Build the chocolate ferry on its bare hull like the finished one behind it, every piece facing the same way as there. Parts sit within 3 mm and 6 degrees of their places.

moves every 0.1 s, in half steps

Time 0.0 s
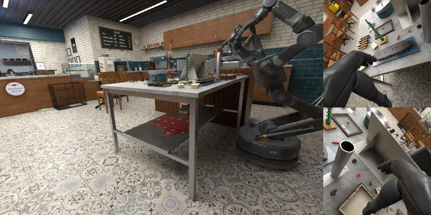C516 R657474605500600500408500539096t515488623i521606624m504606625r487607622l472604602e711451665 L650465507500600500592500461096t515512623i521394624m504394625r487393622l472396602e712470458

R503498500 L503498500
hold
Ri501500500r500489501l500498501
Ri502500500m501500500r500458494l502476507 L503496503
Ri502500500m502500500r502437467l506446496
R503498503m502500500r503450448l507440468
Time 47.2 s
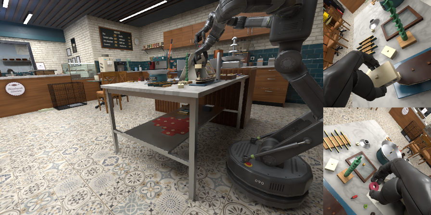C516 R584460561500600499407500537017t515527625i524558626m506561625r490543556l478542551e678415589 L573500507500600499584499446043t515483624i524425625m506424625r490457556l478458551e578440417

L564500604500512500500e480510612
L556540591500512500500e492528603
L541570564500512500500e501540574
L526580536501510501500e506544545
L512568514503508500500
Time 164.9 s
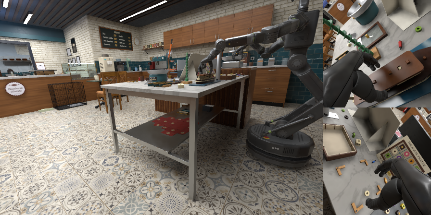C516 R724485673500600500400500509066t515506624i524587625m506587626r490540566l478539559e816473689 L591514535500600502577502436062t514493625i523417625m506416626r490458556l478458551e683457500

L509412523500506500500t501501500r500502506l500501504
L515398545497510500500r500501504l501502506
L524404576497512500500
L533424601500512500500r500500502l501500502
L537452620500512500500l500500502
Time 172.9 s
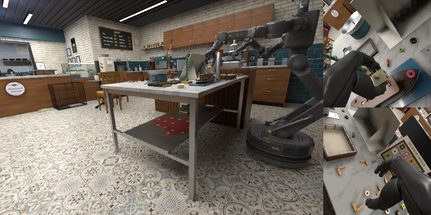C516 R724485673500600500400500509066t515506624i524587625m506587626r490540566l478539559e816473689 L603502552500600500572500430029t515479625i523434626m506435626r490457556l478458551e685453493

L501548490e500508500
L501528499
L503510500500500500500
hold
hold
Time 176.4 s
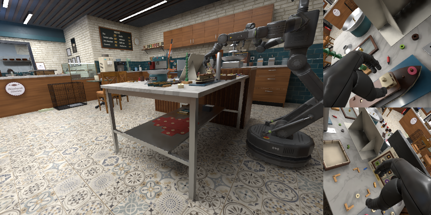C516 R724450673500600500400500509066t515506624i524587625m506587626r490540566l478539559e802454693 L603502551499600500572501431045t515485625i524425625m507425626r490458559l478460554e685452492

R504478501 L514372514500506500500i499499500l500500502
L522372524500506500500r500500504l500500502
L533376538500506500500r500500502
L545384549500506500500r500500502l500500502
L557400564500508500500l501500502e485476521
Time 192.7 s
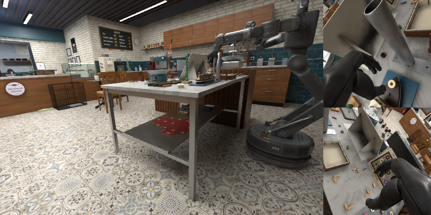C516 R724448673500600500400500509066t515506624i524587625m506587626r490540566l478539559e802451694 L616500566500600500524500403035t515479624i524429626m506429626r490460563l478461556e681449498

L511366505500470500500t500499500r500499503
L514364508500468500500t500499500r500500502l501501502
L520364511500468500500l500500502
R503498500 L527366515500468500500r500500501
L537370522500468500500
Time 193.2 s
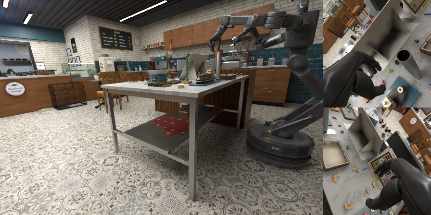C516 R724448673500600500400500509066t515506624i524587625m506587626r490540566l478539559e803451694 L620467569500600500549500413034t515478624i524429626m506429626r490460566l478461559e682439493

L554382533500468500500l500500501
L574400547500468500500
L594438558500468500500e493478513
L603474564500470500500
L596500557500474497500
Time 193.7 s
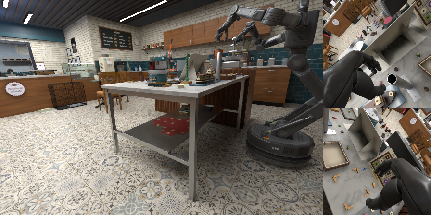C516 R724448673500600500400500509066t515506624i524587625m506587626r490540566l478539559e802451694 L640451582499600500570501429034t515478624i524429626m506429626r490460566l478461560e681433496

L580512547501478499500
L550520529501486499500
L526524514
L510516504499498499500
hold
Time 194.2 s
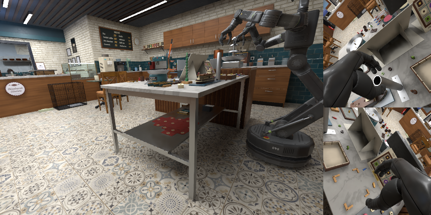C516 R724448673500600500400500509066t515506624i524587625m506587626r490540566l478539559e802451694 L648456588500600500576500435034t515478624i524429626m506429626r490460566l478461560e679435499

hold
hold
B500501500
B500503500
B500507500
B500511500
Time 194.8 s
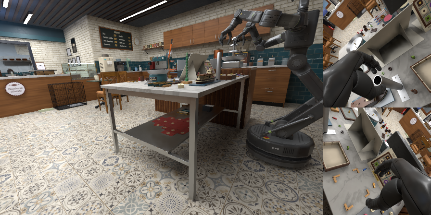C516 R724448673500600500400500509066t515506624i524587625m506587626r490540566l478539559e802451693 L648455587500600499576500435034t515478624i524429626m506429626r490460566l478461560e678435498

B500515500
B500519500
B500523500
B501527500
B501530500
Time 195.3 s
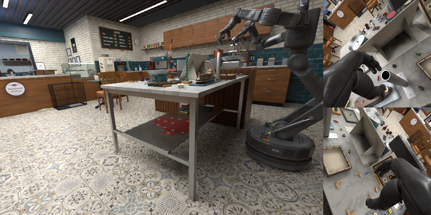C516 R717448665500600500400500509066t515506624i524587625m506587626r490540566l478539559e795451685 L641455579500600499576500435034t515478624i524429626m506429626r490460566l478461560e671435490

B500533500
B500536501
B500539501
B501542500
B501545500
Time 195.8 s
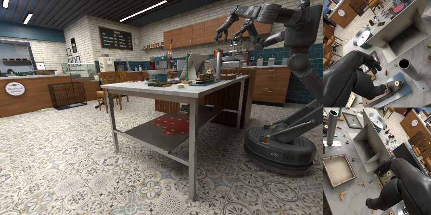C516 R704448649500600500400500509066t515506624i524587625m506587626r490540566l478539559e782451670 L628455564500600499576500435034t515478624i524429626m506429626r490460566l478461560e659435475

B501549500
B500551500
B500554500
B500557501
B501558501
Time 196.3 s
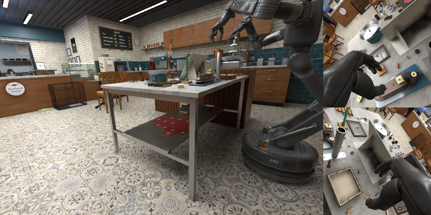C516 R686448629500600500400500508066t515506624i524587625m506587626r490540566l478539559e764451649 L610455543500600499576500435034t515478624i524429626m506429626r490460566l478461560e641435454

B501559500
B501563500
B500564500
B500565501
B501566501
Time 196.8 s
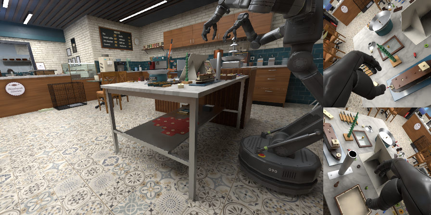C516 R664448603500600500400500508066t515506624i524587625m506587626r490540566l478539559e742451624 L588456517500600499576500435034t515478624i524429626m506429626r490460566l478461560e620435429

B501567501
B501568500
B501569500
B501569500
B500570501
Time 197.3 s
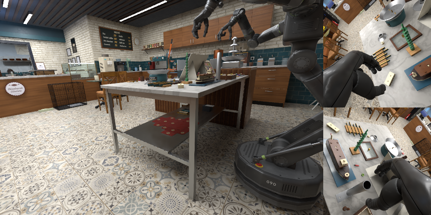C516 R640448576500600500400500508066t515506624i524587625m506587626r490540566l478539559e718451597 L565455490500600499577500436034t515478624i524429626m506429626r490460566l478461560e596435401

B500569500
B501569500
B501568500
B501568501
B500567501
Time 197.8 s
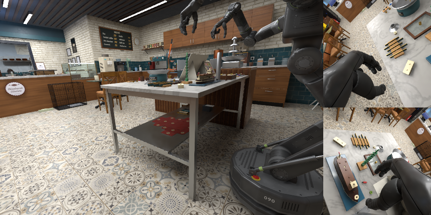C516 R617448548500600500400500508066t515506624i524587625m506587626r490540566l478539559e695451569 L541455461500600499577500436034t515478624i524429626m506429626r490460566l478461560e573435373

B501566501
B501564500
B501563500
B500561500
B500560501
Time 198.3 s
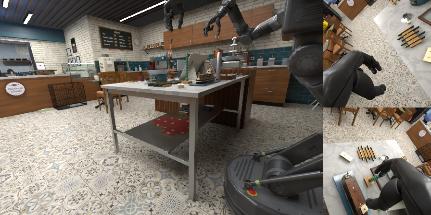C516 R594448521500600500400500508066t515506624i524587625m506587626r490540566l478539559e673451543 L519456435500600499577500436034t515478624i524429626m506429626r490460566l478461560e551435347

B501557500
B501554500
B501552500
B500550501
B500548501
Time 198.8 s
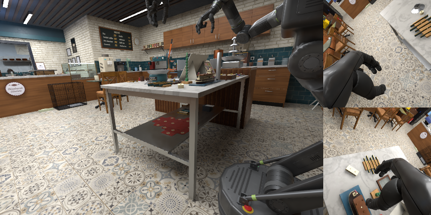C516 R576448500500600500400500508066t515506624i524587625m506587626r490540566l478539559e654451521 L501455413500600499577500436034t515478624i524429626m506429626r490460566l478461560e532435325

B500545500
B501542500
B501538500
B500535500
B500531500
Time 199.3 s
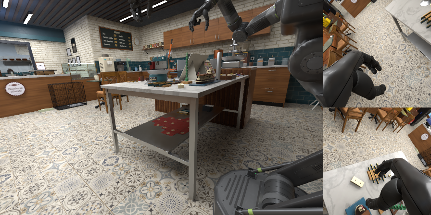C516 R562448483500600500400500508066t515506624i524587625m506587626r490540566l478539559e640451505 L487456397500600500577500436034t515478624i524429626m506429626r490460566l478461560e519435309

B500528500
B500524500
B500521500
B501517500
B501513500
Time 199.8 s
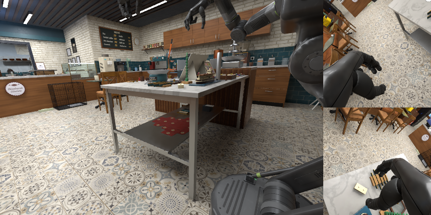C516 R554448473500600500400500508066t515506624i524587625m506587626r490540566l478539559e632451495 L479455387500600500577500436034t515478624i524429626m506429626r490460566l478461560e511435299

B500510500
B500506500
hold
B500503496
B500507490
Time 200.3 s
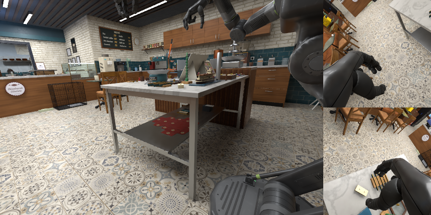C516 R552448472500600500400500508066t515506624i524587625m506587626r490540566l478539559e630451493 L477455385500600499577500436034t515478624i524429626m506429626r490460566l478461560e508435297

B500512482
B500516475
B500521467
B501526461
B501530456
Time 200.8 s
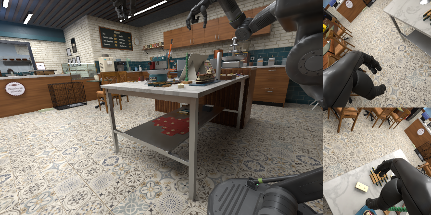C516 R557448471500600500402500518066t515506624i524587625m506587626r490540566l478539559e636451484 L473455393500600499570500428034t515478624i524429626m506429626r490460566l478461560e495435302

B502533450
B502536444
B502540438
B502544433
B503547429
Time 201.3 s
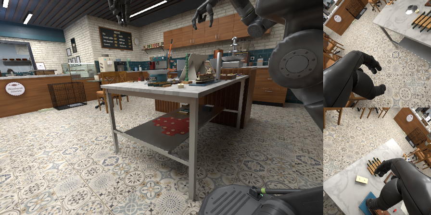C516 R565448469500600500408500538066t515506624i524587625m506587626r490540566l478539559e645451465 L467455410500600499553500415034t515478624i524429626m506429626r490460566l478461560e469435316

B504549425
B504551423
B504553420
B504554417
B504555415
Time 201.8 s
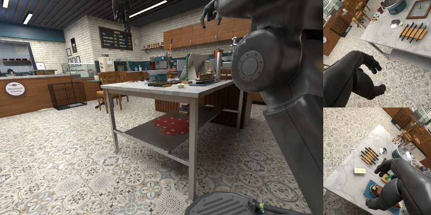C516 R575448462500600500422500563066t515506624i524587625m506587626r490540566l478539559e651451436 L464455434500600500527500404034t515478624i524429626m506429626r490460566l478461560e440435343

B505557413
B505557414
B505557413
B504557413
B504557413
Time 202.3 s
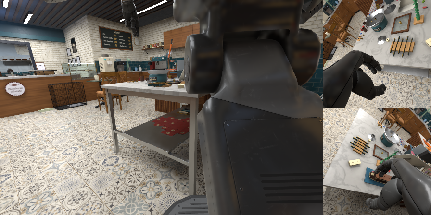C516 R583448453500600500446500584066t515506624i524587625m506587626r490540566l478539559e647451404 L469455461499600500495500400034t515478624i524429626m506429626r490460566l478461560e418435382

B504556415
B504553419
B504552421
B504550423
B503547427
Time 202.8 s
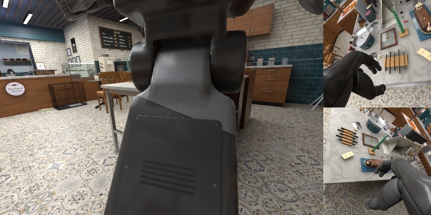C516 R588448442500600500473500596066t515506624i524587625m506587626r490540566l478539559e635451376 L481455483499600500466500406034t515478624i524429626m506429626r490460566l478461560e409435424

B503544432
B502541438
B502538442
B502535447
B502531454
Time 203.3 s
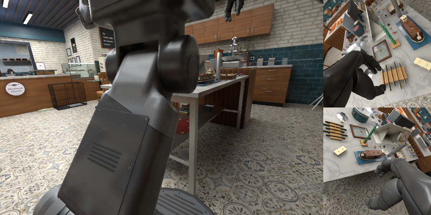C516 R589448433500600500496500600066t515506624i524587625m506587626r490540566l478539559e620451358 L495455497499600500446500416034t515478624i524429626m506429626r490460566l478461560e411435455

B501527459
B500522465
B500518473
B500514480
B500509486
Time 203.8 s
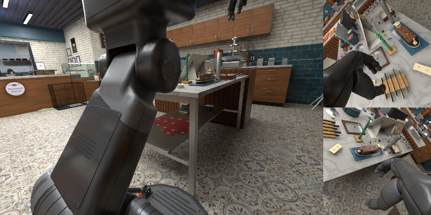C516 R589448428500600500508500600066t515506624i524587625m506587626r490540566l478539559e611451350 L503455503499600500436500423034t515478624i524429626m506429626r490460566l478461560e415435472

hold
B500502498
B500504500
B499508498
B498512498
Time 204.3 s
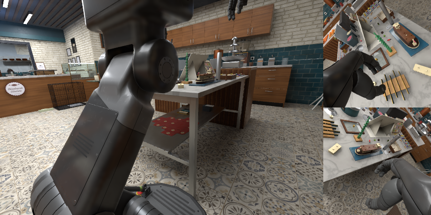C516 R589448428500600500509500600066t515506624i524587625m506587626r490540566l478539559e608451350 L504455504499600500435500424034t515478624i524429626m506429626r490460566l478461560e414435474

B497515497
B496519497
B495522496
B495526495
B495529494
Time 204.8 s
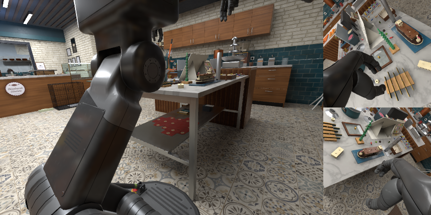C516 R580448432500600500510500599066t515506624i524587625m506587626r490540566l478539559e599451353 L496455509499600500434500425034t515478624i524429626m506429626r490460566l478461560e406435480

B494533493
B493536493
B492540492
B492542492
B492545491
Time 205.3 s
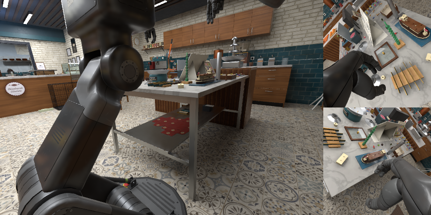C516 R565448439500600500513500599066t515506624i524587625m506587626r490540566l478539559e582451360 L482455519499600500432500427034t515478624i524429626m506429626r490460566l478461560e392435492

B491548491
B490551490
B490553490
B490555489
B489557489
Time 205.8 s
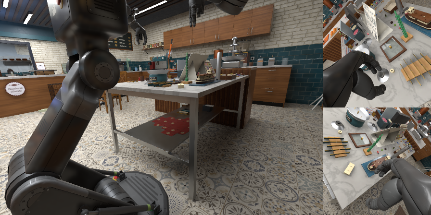C516 R543448450500600500517500599066t515506624i524587625m506587626r490540566l478539559e558451371 L464455533499600500429500429034t515478624i524429626m506429626r490460566l478461560e373435509

B489560488
B489562488
B489563488
B488564488
B488566487
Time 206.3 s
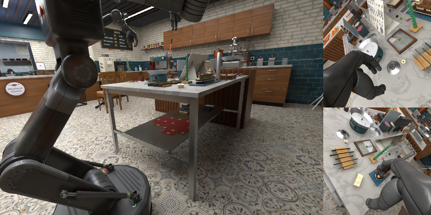C516 R519448465500600500521500598066t515506624i524587625m506587626r490540566l478539559e529451385 L444455551499600500426500433034t515478624i524429626m506429626r490460566l478461560e352435531

B487567487
B487568487
B487568487
B488568487
B487570486
